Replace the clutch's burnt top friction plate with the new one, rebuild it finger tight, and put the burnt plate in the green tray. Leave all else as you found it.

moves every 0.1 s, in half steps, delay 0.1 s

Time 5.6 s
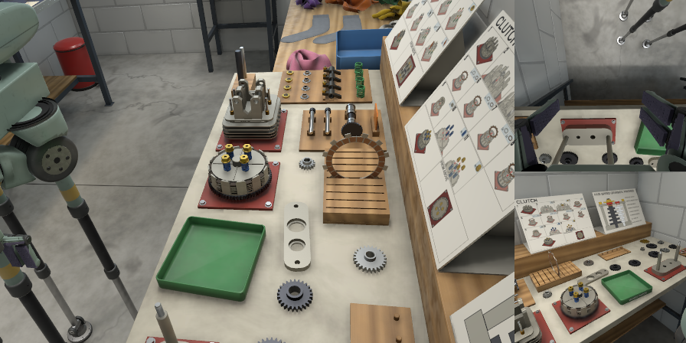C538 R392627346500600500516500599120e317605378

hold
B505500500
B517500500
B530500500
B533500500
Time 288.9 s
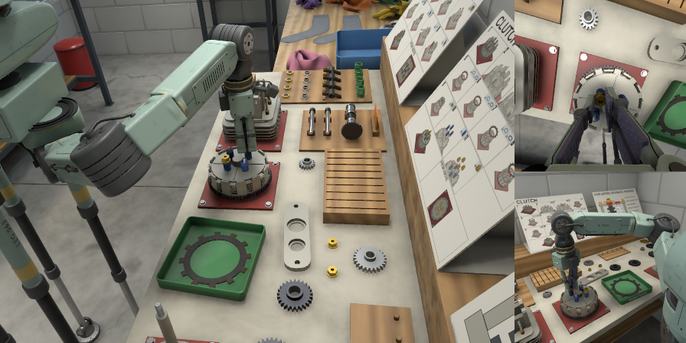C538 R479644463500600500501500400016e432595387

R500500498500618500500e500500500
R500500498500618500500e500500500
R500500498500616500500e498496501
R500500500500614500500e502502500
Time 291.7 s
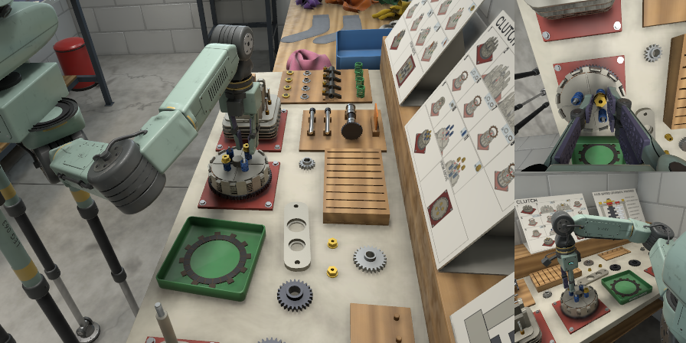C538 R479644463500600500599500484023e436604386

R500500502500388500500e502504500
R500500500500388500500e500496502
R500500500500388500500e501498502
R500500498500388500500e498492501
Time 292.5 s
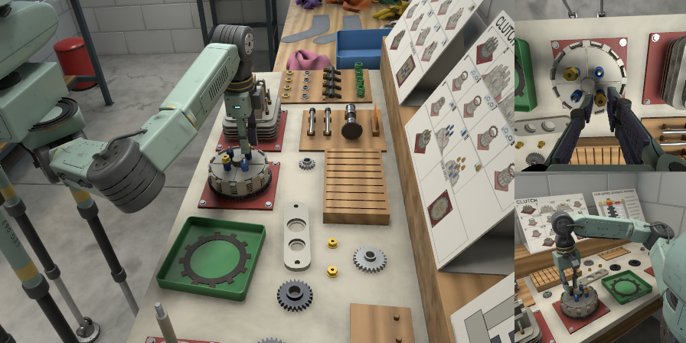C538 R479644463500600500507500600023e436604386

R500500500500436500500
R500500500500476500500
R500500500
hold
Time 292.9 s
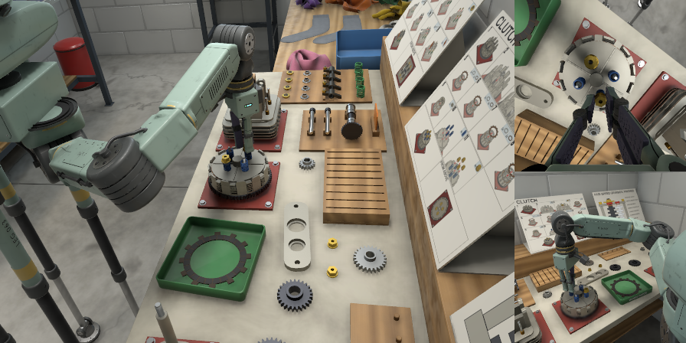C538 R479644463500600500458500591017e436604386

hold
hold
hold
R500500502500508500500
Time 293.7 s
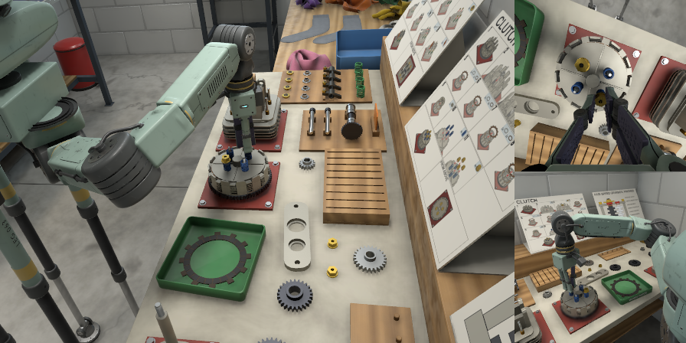C538 R479644463500600500492500600016e434599386

R500500502500624500500e498494500
R500500502500622500500e500498500
R500500502500622500500e502502500
R500500502500622500500e498496501
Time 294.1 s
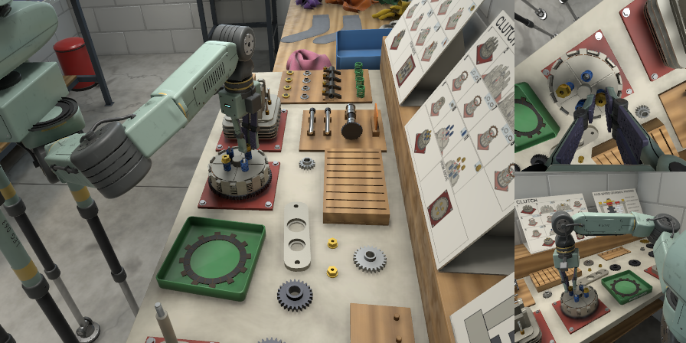C538 R479644463500600500580500560016e432596387

R501500502500622500500e500500500
R501500502500620500500e504506499
R502500500500622500500e500500500
R502500500500620500500e502502500
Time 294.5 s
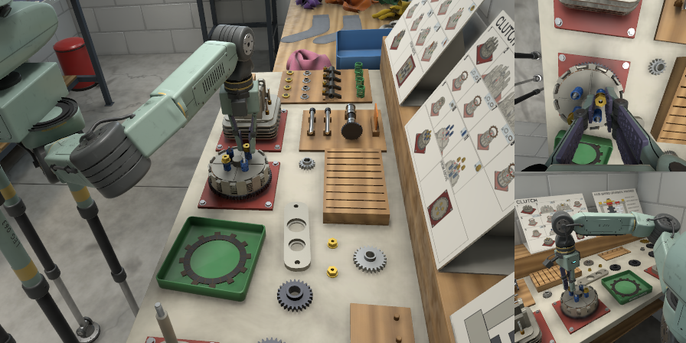C538 R479644463500600500599500487016e432596387

R502500500500620500500e498496501
R502500500500622500500e500498500
R502500500500620500500e500500500
R502500500500622500500e500500500
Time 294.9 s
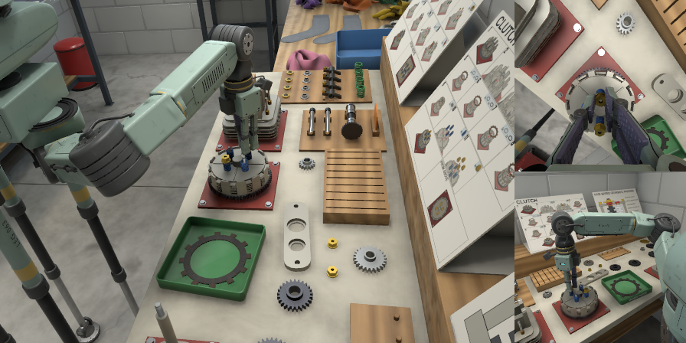C538 R479644463500600500553500415016e432596387

R500500500500622500500e502506499
R500500498500622500500e502502500
R500500498500618500500e500498500
R500500498500622500500e500500500
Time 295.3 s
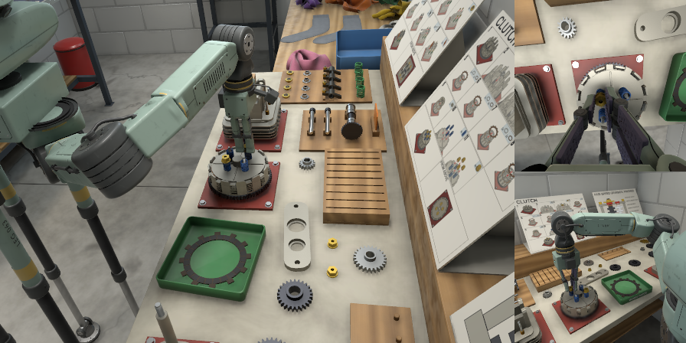C538 R479644463500600500456500410016e432596387

R500500500500622500500e498494501
R500500500500620500500e500500500
R500500500500620500500e496492501
R498500500500614500500
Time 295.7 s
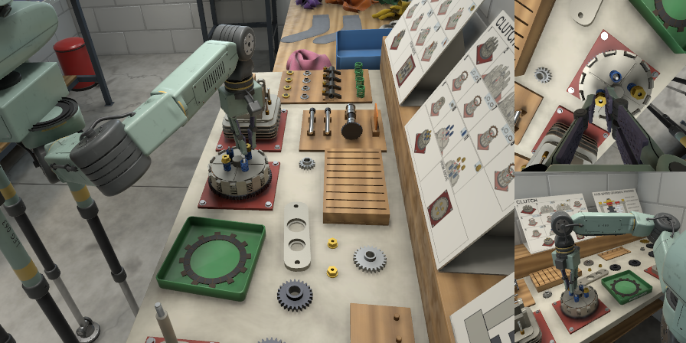C538 R479644463500600500406500466016e432595387

R498500500500572500500
hold
R498500500500504500500
hold
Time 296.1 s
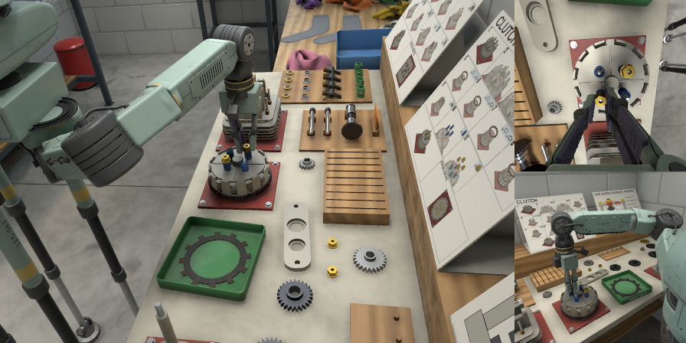C538 R479644463500600500402500520016e430591388

R498500500500492500510
R498500500500452500507
R498500500500410500500e522542493
R500500500500392500500
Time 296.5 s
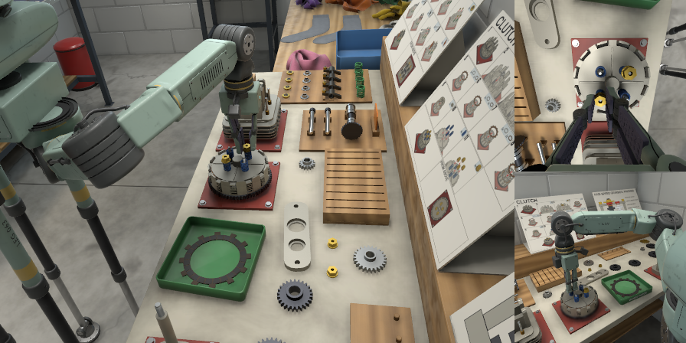C538 R479644463500600500400500507020e431593387

R502502500500388500500
R500500500498388500500e525548500
R500500500498386500500e514528501
R500500500500386500500e504508501
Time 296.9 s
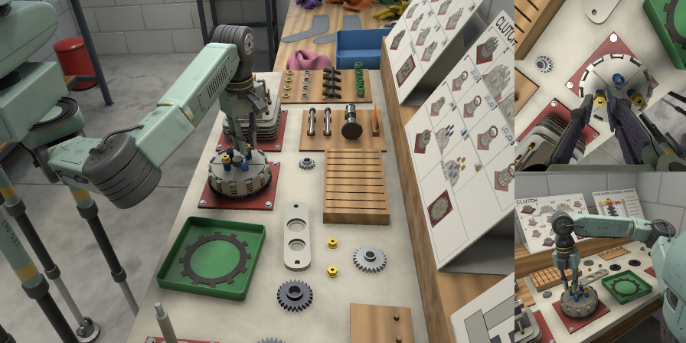C538 R479644463500600500426500432023e436603386

R500500500500388500500e496492499
R500500500500388500500e500502498
R500500500500390500500e498498500
R500500500500388500500e502506500
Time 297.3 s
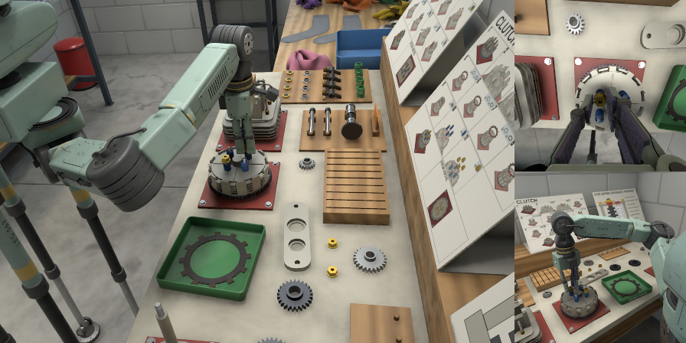C538 R479644463500600500512500401023e436604386

R500500500500388500500e498498500
R500500500500388500500e502504500
R500500500500388500500e498496500
R500500500500388500500e504506501
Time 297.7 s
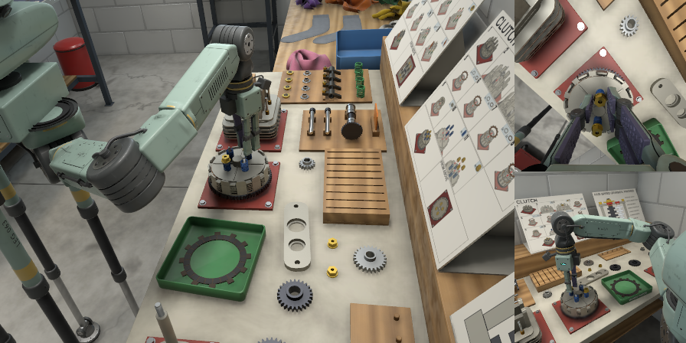C538 R479644463500600500574500433023e436604386

R500500500500386500500e498498500
R500500500500386500500e502504500
R500500500500390500500e498496500
R500500500500388500500e500498500
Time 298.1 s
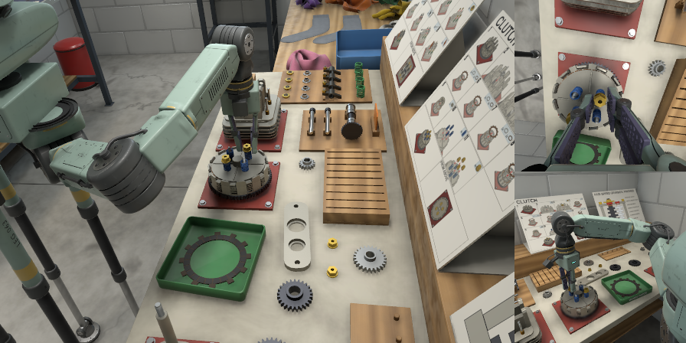C538 R479644463500600500598500520023e436604386

R500500500500386500500e498494501
R500500500500386500500e502504500
R500500500500388500500e500500500
R500500500500388500500e502502500
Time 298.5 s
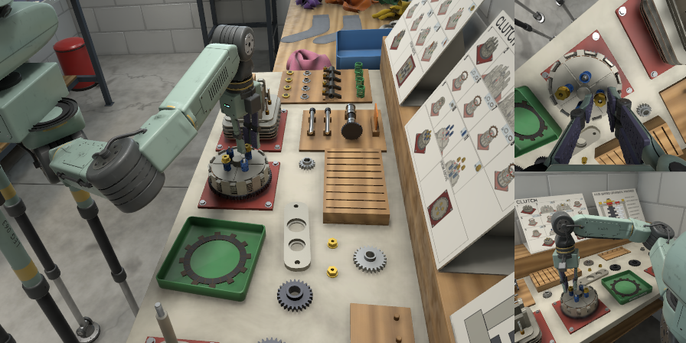C538 R479644463500600500551500586023e436604386

R500500500500388500500e500496502
R500500500500388500500e503502503
R500500500500394500477e500496502
R500500500500434500500
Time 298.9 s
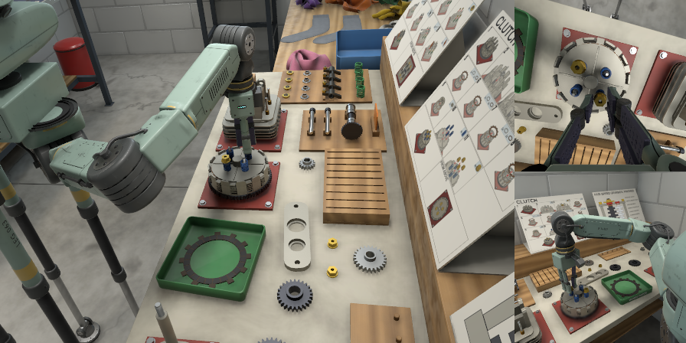C538 R479644463500600500481500598023e437604386

hold
hold
hold
hold
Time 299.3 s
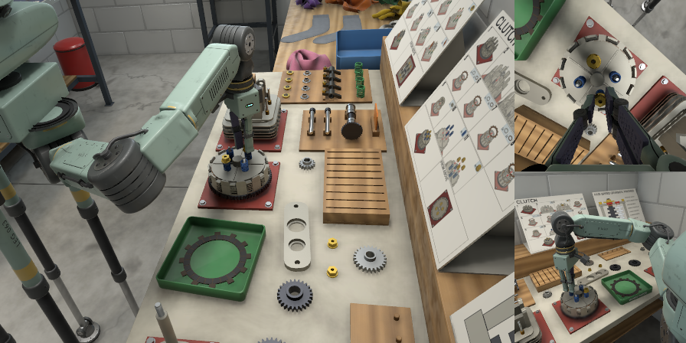C538 R479644463500600500453500588017e436604386

hold
hold
R500500500500508500500
R500500500500546500500
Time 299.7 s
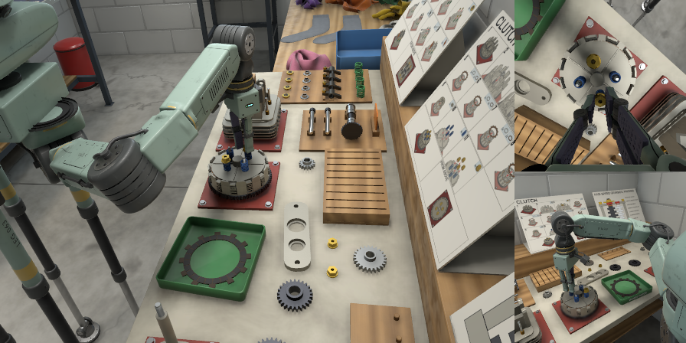C538 R479644463500600500454500589016e436604386

R500500500500588500500e479458501
R500500500500608500500
R500500500500612500500e485470502
R500500500500612500500e493486502
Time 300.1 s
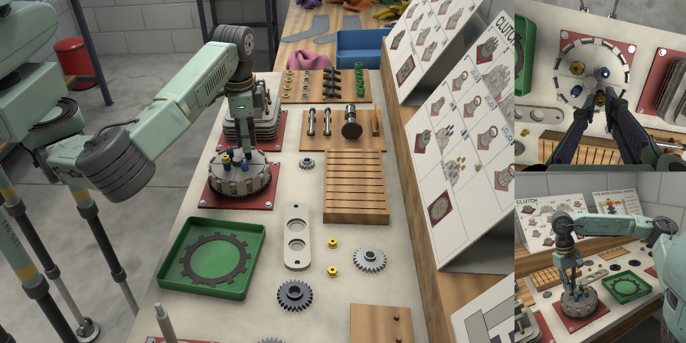C538 R479644463500600500506500600016e433597387

R500500500500614500500e502502500
R500500500500610500500e502502500
R500500500500614500500e502502500
R500500500500612500500e498494501
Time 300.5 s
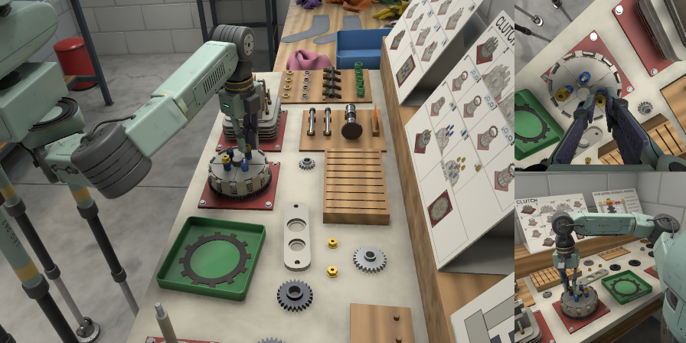C538 R479644463500600500578500563016e432596387

R500500500500614500500e498498500
R500500500500614500500e502502500
R500500500500612500500e500500500
R500500500500612500500e502504500
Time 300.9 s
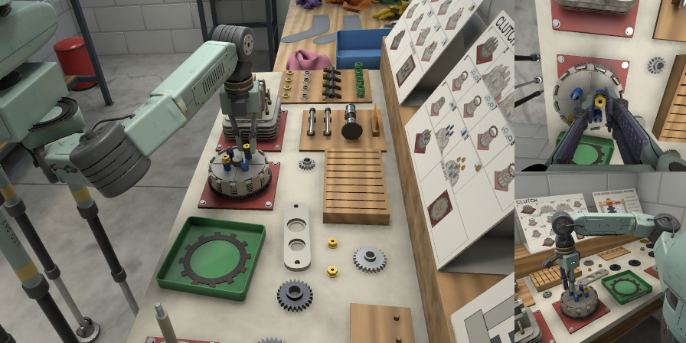C538 R479644463500600500597500474016e432596387

R500500500500612500500e500502500
R500500500500614500500e502502500
R500500500500612500500e498494501
R500500500500612500500e498496500
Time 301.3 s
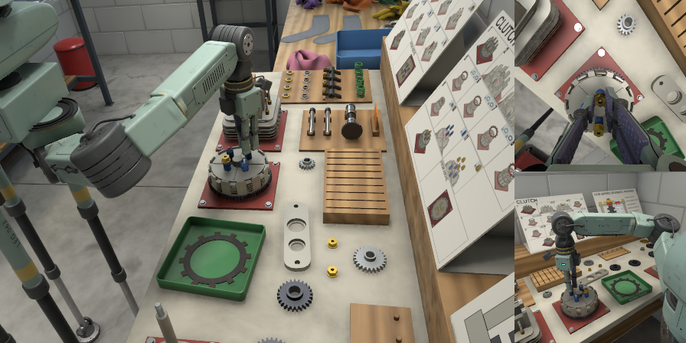C538 R479644463500600500546500411016e432596387

R500500500500614500500e502502500
R500500500500612500500e500500500
R500500500500612500500e502504499
R500500500500614500500e500502498
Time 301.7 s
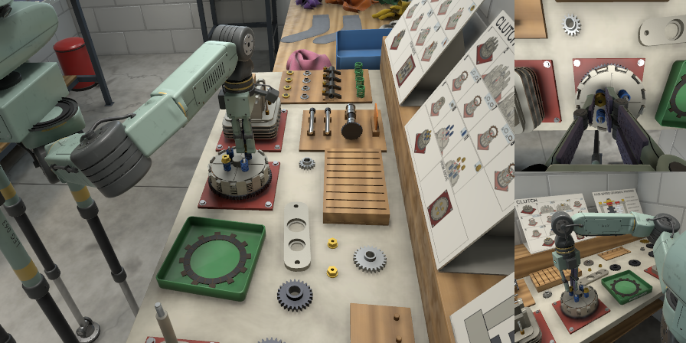C538 R479644463500600500476500403016e432596387

R500500500500608500500e502506499
R500500500500566500500
R500500500500524500500
hold
